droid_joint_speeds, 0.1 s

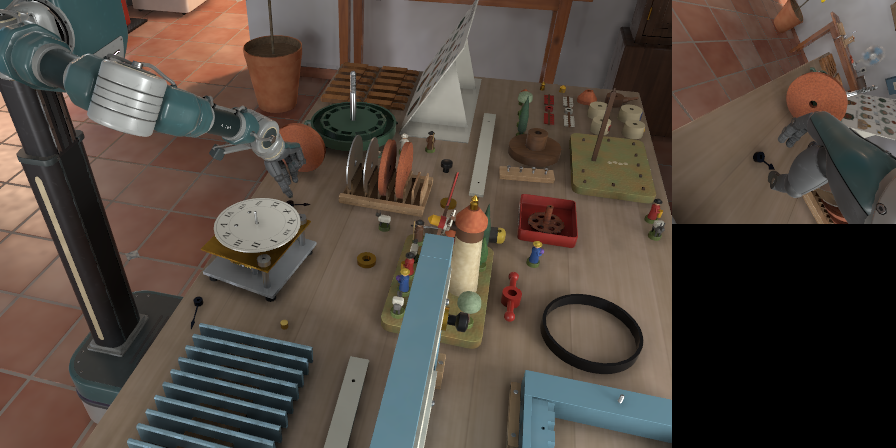R joints 92 27 -125 100 94 -19 -44, 487 46 857, 32 2 -95, -24 97 -6, 44, tips 15 20 124, 23 78 125, 6 80 125, -10 40 66, -22 39 60. Torso joints 735. Base. Camera 888 -1004 1622, -21 76 -62, 97 25 -2

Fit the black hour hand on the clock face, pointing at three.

[-0.35, 0.04, 0.56, -0.40, 0.84, -0.86, -1.14, 0.71, 0.000, 0.016, 0.000, 0.000, -0.029, -0.001, 0.000, -0.037, 0.000, 0.000, 0.000, 0.000, 0.000, 0.000, 0.000, 0.001, 0.000, 0.000, 0.00]
